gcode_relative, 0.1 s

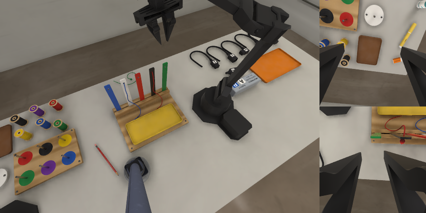R 268 -295 327, -16 -7 -99, 2 100 -7, 26. L 300 470 321, -3 2 -100, -1 100 2, 66. Camera -105 -36 651, 41 -27 -87, -55 -84 0

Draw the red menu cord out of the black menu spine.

T1 G91 G1 X6.9 Y13.4 Z-9.7 A0.1 B1.7 C-0.5 S26.4
